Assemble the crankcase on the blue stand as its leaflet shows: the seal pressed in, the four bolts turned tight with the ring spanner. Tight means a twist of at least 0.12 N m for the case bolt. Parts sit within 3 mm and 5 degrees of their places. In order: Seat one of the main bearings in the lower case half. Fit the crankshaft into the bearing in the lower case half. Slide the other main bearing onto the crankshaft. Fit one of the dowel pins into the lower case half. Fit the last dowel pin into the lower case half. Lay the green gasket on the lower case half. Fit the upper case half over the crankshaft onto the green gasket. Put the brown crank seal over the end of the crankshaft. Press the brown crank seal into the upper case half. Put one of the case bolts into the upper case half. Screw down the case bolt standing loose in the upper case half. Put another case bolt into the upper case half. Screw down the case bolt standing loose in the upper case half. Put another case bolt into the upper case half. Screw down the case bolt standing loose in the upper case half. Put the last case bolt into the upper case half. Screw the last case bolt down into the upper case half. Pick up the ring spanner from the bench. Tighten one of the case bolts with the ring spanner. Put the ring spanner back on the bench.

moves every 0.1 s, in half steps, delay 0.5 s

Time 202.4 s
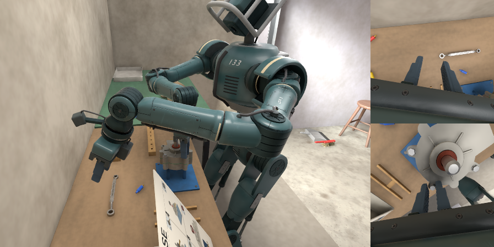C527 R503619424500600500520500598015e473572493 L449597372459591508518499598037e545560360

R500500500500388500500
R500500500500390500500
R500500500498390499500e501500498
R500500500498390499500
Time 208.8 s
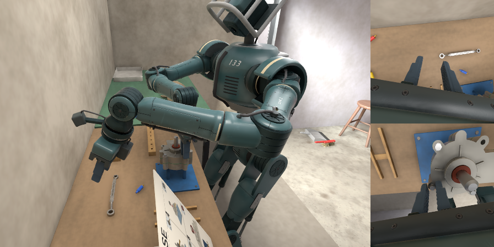C527 R503620424500600500460500592015e473569492 L449597372459591508518499598037e545560360

R500500500498390499500
R500500500500390500500
R500500500500390500500
R500500500498390499500
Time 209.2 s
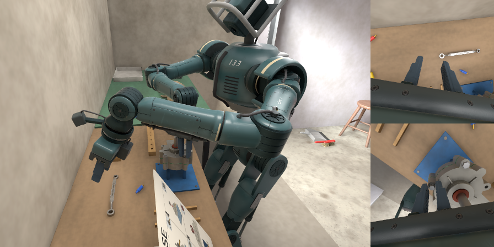C527 R503620424500600501406500535015e472567492 L449597372459591508518499598037e545560360

R500500500498388499500
R500500500500388500500
R500500500500390500500
R500500500500390500500
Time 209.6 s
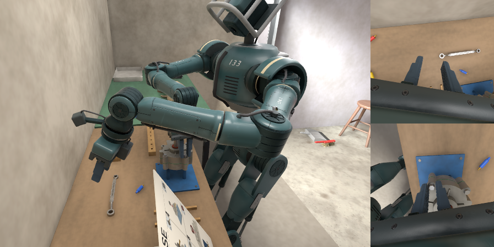C527 R503620424500600501410500457015e472565492 L449597372459591508518499598037e545560360

R500498500500390500500
R501498498498388499500
R501500498499388497500
R500502500500388500500
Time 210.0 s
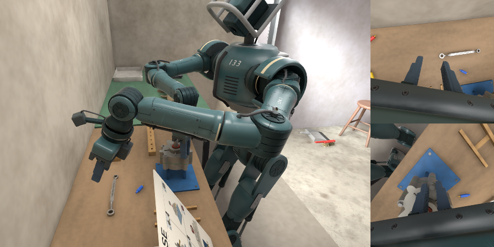C527 R503620424499600500469500405015e472563492 L449597372459591508518499598037e545560360

R500500500500390500500
R500500500500396500500
R500500500500434500500
R500500500500474500500
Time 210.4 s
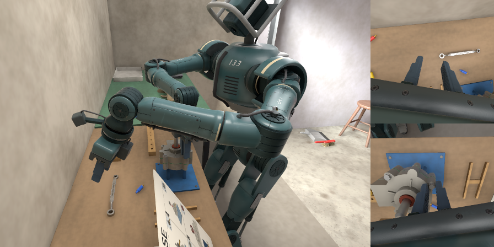C527 R503619424500600499547500412015e472562492 L449597372459591508518499598037e545560360

hold
hold
R500500500500502500493
R500500500500510500500
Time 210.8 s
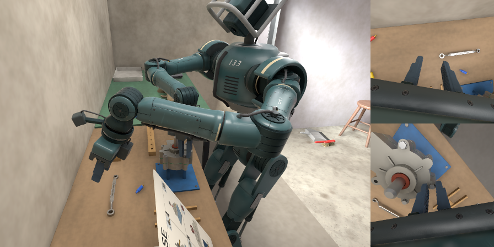C527 R503620424500600500595500467015e472561492 L449597372459591508518499598037e545560360

R500500500500546500500e499508504
R500500500500586500500
R500500500500606500500
R500500500502610501500
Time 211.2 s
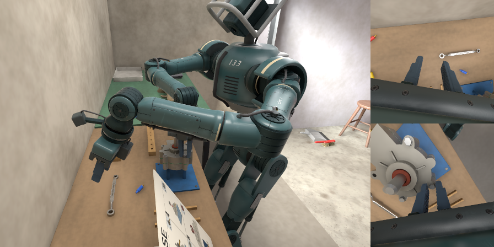C527 R503620424500600500596500472015e472561492 L449597372459591508518499598037e545560360

R500500500502612501500
R500500500500612500500
R500500500500612500500
R501500498500610500500e503514499
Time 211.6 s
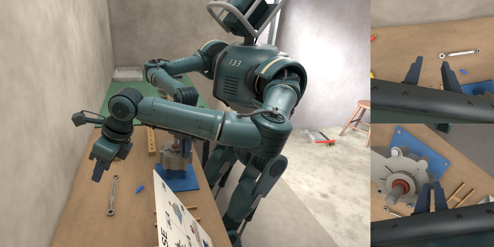C527 R503620424500600500576500436010e472562492 L449597372459591508518499598037e545560360

R501500498500610500500
R501500498500610500500
R501500498500610500500
R501500498500610500500
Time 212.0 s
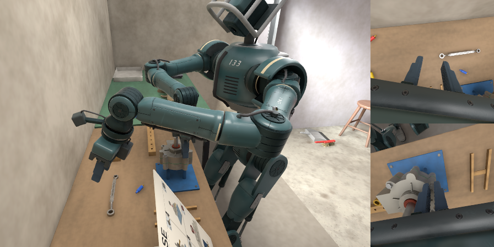C527 R503620424500600500506500400009e472562492 L449597372459591508518499598037e545560360

R499500497500612500500
R499500497502612501500
R499500497501612503500
R499500497499612502500
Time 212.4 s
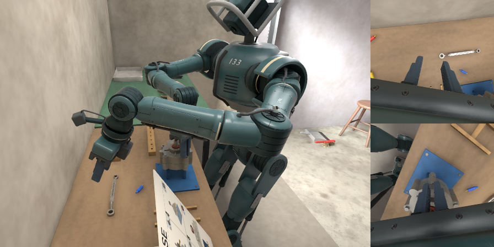C527 R503620424500600501433500426009e472565492 L449597372459591508518500598037e545560360

R499500497499610502500
R497500497500610500500
R497500497500612500500e503518499
R497500497499612502500
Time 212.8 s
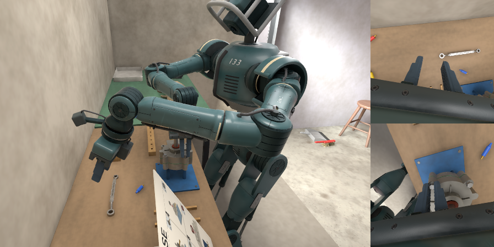C527 R504620424501600501400501497010e472566492 L449597372459591508518499598037e545560360

R497500497501610503500
R496500499501610503500
R496500499500612500500
R496500499500612500500
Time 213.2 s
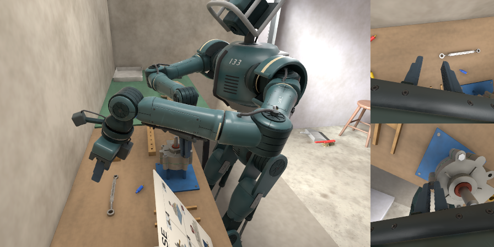C527 R504620424501600501429500570009e472567492 L449597372459591508518499598037e545560360

R496500499501610503500
R496500499501604503506
R496500500502568501500
R497502501500518500500
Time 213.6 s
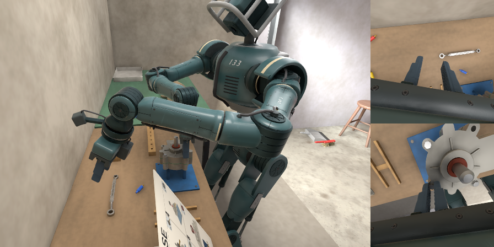C527 R504620424501600500501500600009e473570492 L449597372459591508518499598037e545560360

R500502500500458500500
R502500501500414500500
R500498500498392499500
R500500500498388499500
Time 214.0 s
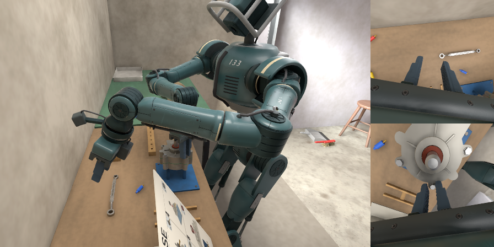C527 R503620424500600500569500572015e473573493 L449597372459591508518499598037e545560360

R500500500498390499500
R500500500500390500500
R500500500500390500500
R500500500498388499500
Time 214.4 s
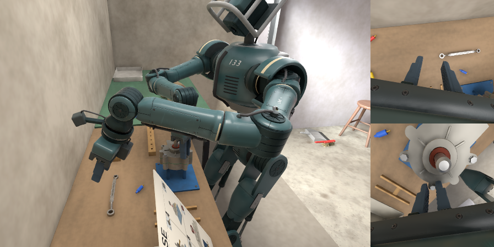C527 R503620424500600500539500592015e473572493 L449597372459591508518499598037e545560360

R500500500498388499500
R500500500498390499500
R500500500500390500500
R500500500500390500500
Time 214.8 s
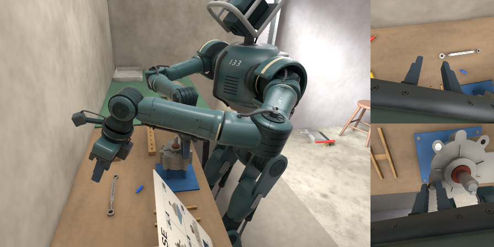C527 R503620424500600500461500592015e473569493 L449597372459591508518499598037e545560360

R500500500498388499500
R500500500498388499500e501502498
R500500500498390499500
R500500500500390500500
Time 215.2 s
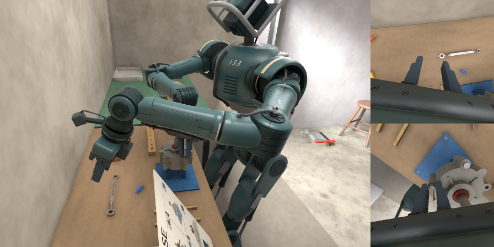C527 R503620424500600500406500535015e472567492 L449597372459591508518499598037e545560360

R500498500500390500500
R500500500500390500500
R500500500498388499500
R500500500498388499500
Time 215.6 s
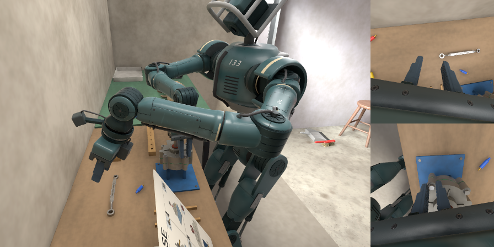C527 R503620424500600500410500457015e472565492 L449597372459591508518499598037e545560360

R500500500500388500500
R500500500500390500500
R500500500500390500500
R500500500500390500500
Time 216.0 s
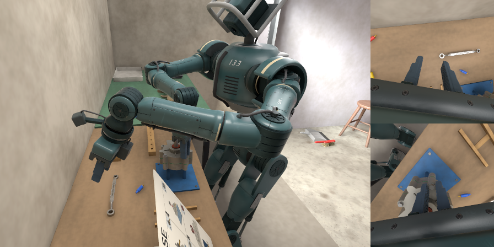C527 R503620424499600500468500405015e472564492 L449597372459591508518499598037e545560360

R500500500500388500500
R500500500499396497500
R500500500501434498500
R500500500500474500500
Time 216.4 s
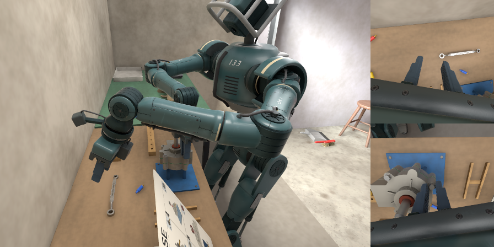C527 R503620424499600500546500411015e472562492 L449597372459591508518499598037e545560360

hold
hold
R498500499500502500493
R500500500500510500500
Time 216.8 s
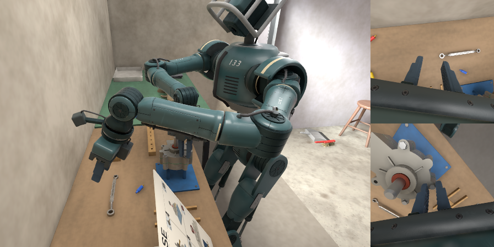C527 R503620424500600500594500467015e472561492 L449597372459591508518499598037e545560360

R500500500500546500500
R500500500500586500500
R500500500502606501500
R500500500502610501500
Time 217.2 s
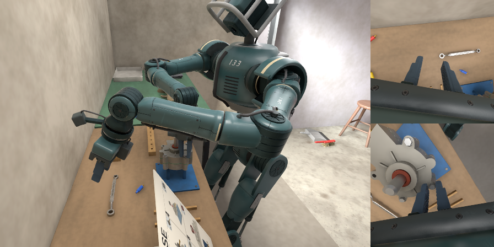C527 R503620424500600500596500472015e472561492 L449597372459591508518499598037e545560360

R500500500500610500500e499510502
R500500500500612500500
R500500500500612500500
R501500498502610501500
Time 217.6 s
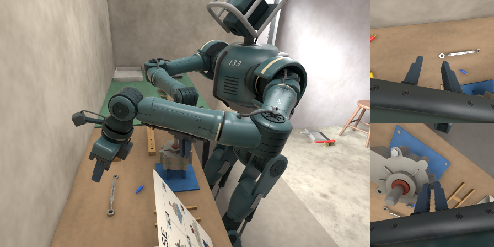C527 R503620424500600500576500435010e472561492 L449597372459591508518499598037e545560360

R501500498500610500500
R501500498500612500500
R501500498500610500500e503516499
R501500498500610500500
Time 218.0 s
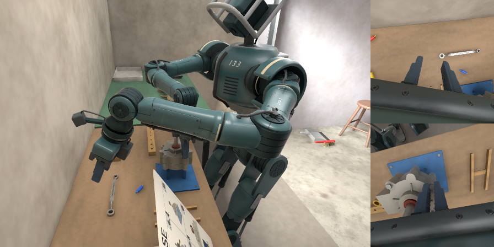C527 R503620424500600500506500400010e472563492 L449597372459591508518499598037e545561360

R499500497499610502500
R499500497500612500500
R499500497500612500500
R499500497500612500500
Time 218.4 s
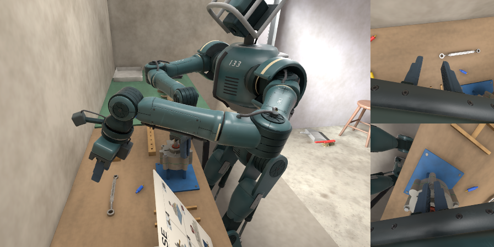C527 R503620424500600501432500426010e472564492 L449597372459591508518499598037e545560360

R499500497501612503500
R497500497501610503500
R497500497499610502500
R497500497500612500500
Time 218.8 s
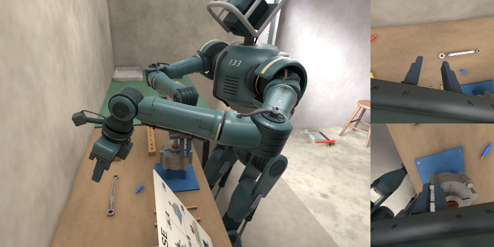C527 R504620424501600501400501497010e472566492 L449597372459591508518499598037e545560360

R497500497500612500500
R496500499501610503500e501516503
R496500499501610503500
R496500499501612503500
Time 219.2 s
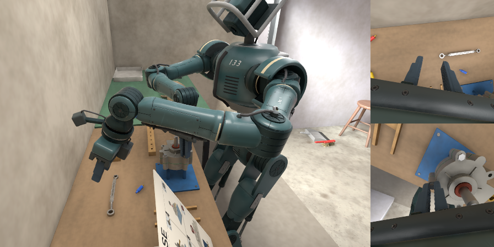C527 R504620424500600501429500570009e472568492 L449597372459591508518499598037e545560360

R496500499499612502500
R496500499499604502508
R498500499500566500500
R499500497500526500500
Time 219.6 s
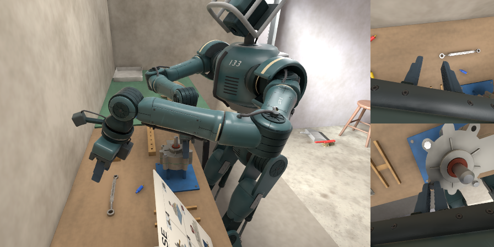C527 R504620424501600500501500600009e473570493 L449597372459591508518499598037e545560360

R500502500
R500498500
R500488500
R500474500
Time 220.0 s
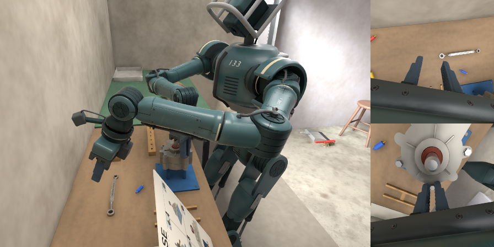C527 R503620424500600500569500572016e473573493 L449597372459591508518499598037e545560360

R502470501
R502472501
R500482500
hold
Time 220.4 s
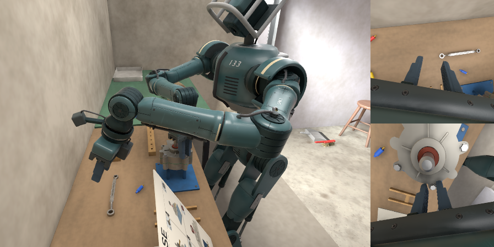C527 R503620424500600500573500569018e473573493 L449597372459591508518499598037e545560360

hold
hold
R496482509500494500503
R492462520500488500500e485472516
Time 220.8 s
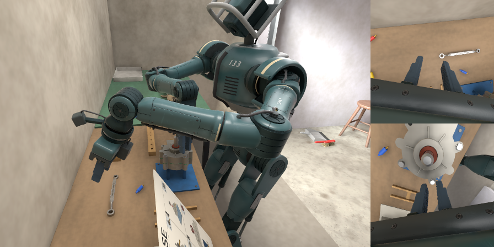C527 R503614424500600499573500569018e473570492 L449597372459591508518499598037e545560360

R481448542500482500500e469450539
R472448564500476500500e462440558
R464470578500470500500e459460576
R462496584500464500500
R461516586502464501500
